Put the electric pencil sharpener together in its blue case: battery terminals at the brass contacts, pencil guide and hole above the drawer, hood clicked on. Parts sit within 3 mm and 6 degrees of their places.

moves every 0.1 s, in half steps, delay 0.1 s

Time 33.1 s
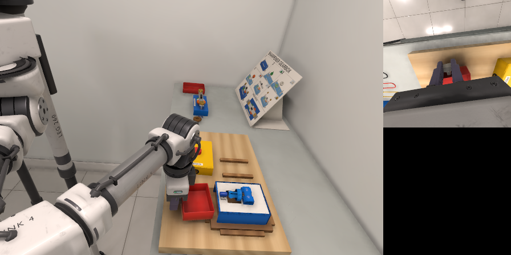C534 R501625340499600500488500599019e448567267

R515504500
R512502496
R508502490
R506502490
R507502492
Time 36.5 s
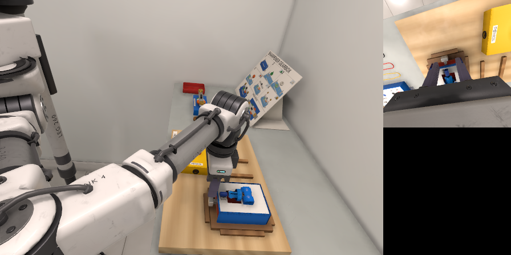C534 R524610346500600500501500600040e465559277

R483496612e563490558
R483502612500502500504e561490562
R482510609e560496565
R482516603e555500566
R486518587e545500559
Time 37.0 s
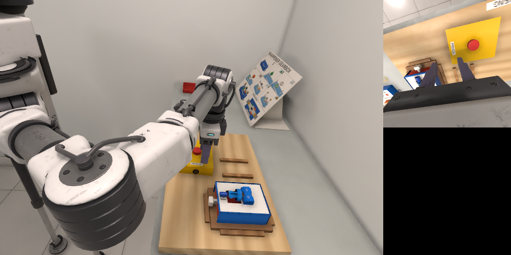C534 R520608374500600500503500600049e481555292

R490516572502502501503
R492512551
R495508533
R498504516
hold
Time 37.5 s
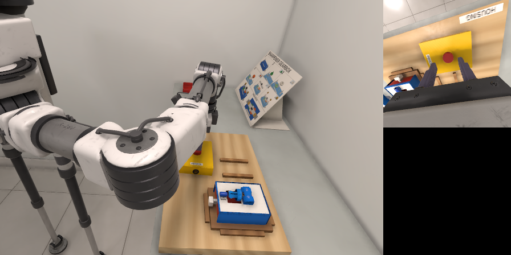C534 R517612391500600500504500600052e489556304

hold
hold
hold
R501510498
R501522498501502498500
R501536498
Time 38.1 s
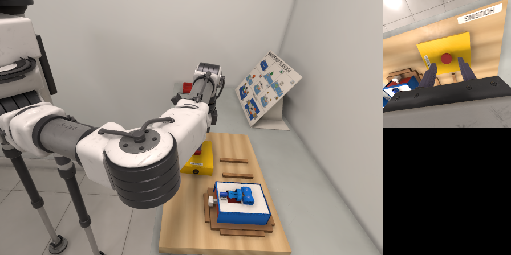C534 R517613392500600500503500600052e490557305

R501542498
R500536500e501512498
R500524500
hold
hold
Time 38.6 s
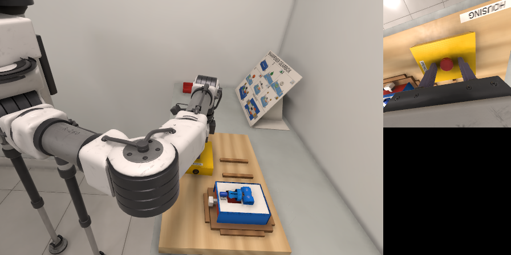C534 R517621391501600501504499600052e490561304

R500500500
R500500500500502500460
R500500500500502500460
R500500500500500500460
hold
R500500500500500500460
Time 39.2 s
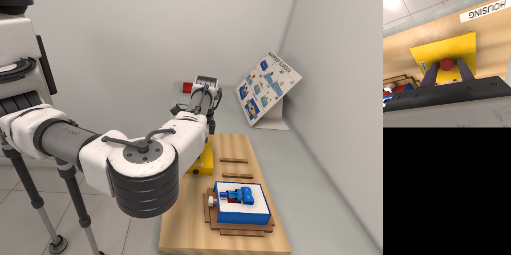C534 R517621391501600501505499600041e490561304

R500500500500500500467
hold
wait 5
R500490500
R501478498
R502460494500506500500
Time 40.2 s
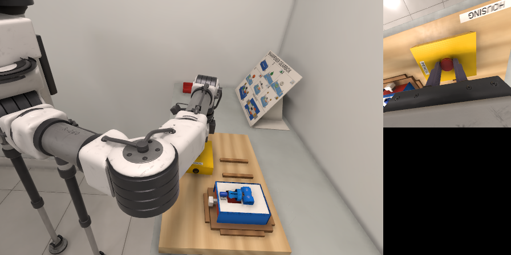C534 R517620391501600501505499600029e490561304

R503448488500514500500
R505452476500524500500e485472483
R507466466499534502500e481474477
R509474461499540502500e480482475
R511476461500540500500e478482474
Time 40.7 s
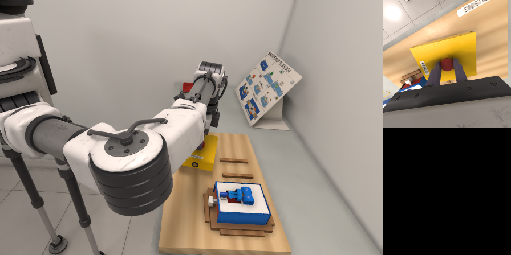C534 R518609386501600501525499597029e487555301

R509476461500540500500
R509476463500540500500
R509476463499540502500
R509478461499540502500
R510480459497540501500e478480480
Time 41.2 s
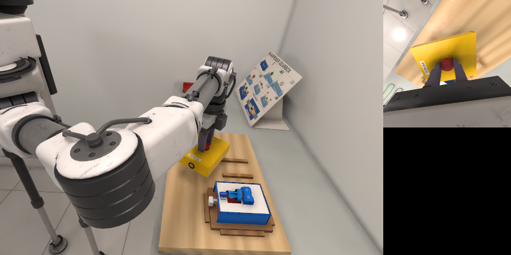C534 R521603376500600501558499581029e481551294

R510482459498540499500e476478479
R509484461500538500500e474480479
R510486459500538500500
R511488457500540500500
R509490456500540500500
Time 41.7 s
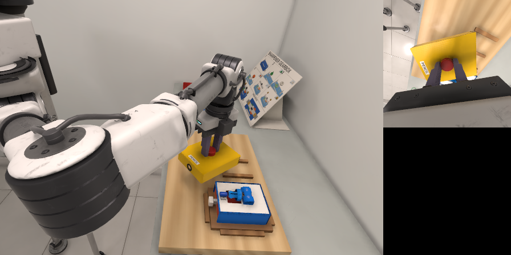C534 R523599365500600500583500556029e475547289

R509494456499540502500
R509498456497540501500e478488485
R511500457498540499500e476488484
R512500455500540500500e478492485
R510500459500536500500e480496485
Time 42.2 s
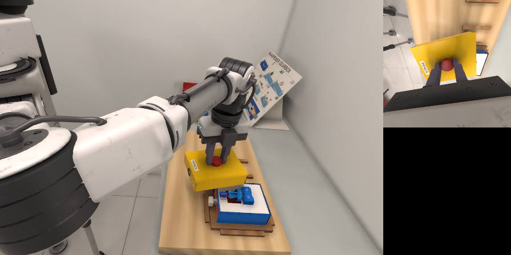C534 R526598353500600500598500522029e469545284

R508502464500530500500e482496486
R506502474500522500500
R503500482500516500500
R501500492
hold
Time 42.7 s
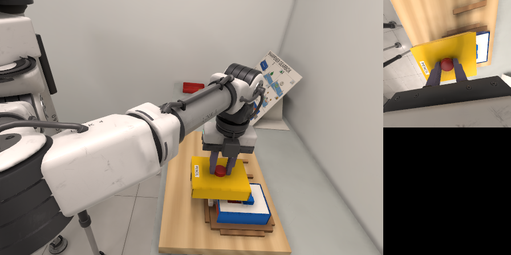C534 R528598346500600500600500500029e465544281

hold
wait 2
R519502497497500501500
R537504494
R558506491497500501500
R569508489497500501500e537506530
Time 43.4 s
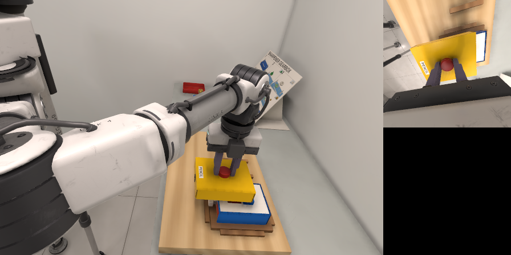C534 R531598345499600499600501500029e467544282

R565516488500500504500e536510530
R553522487506500507500e528520520
R535526488509500506500
R521526491507500503500
R509522495
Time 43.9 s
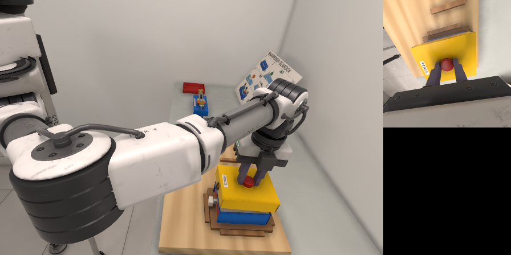C534 R546603343495600502600505500029e475549288

R502516501
R496510505
R493504508
R493502508498500499500
R493502506
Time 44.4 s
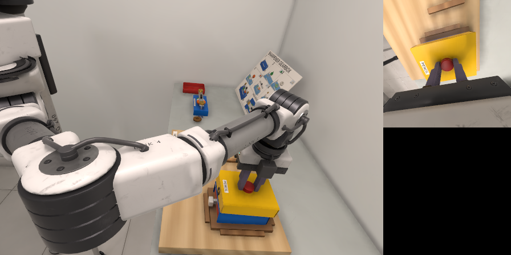C534 R546607343494600503600506500029e476552288

R495504507494500498500
R496506505493500495500
R498508504493500495500
R500506500495500496500
R503504499
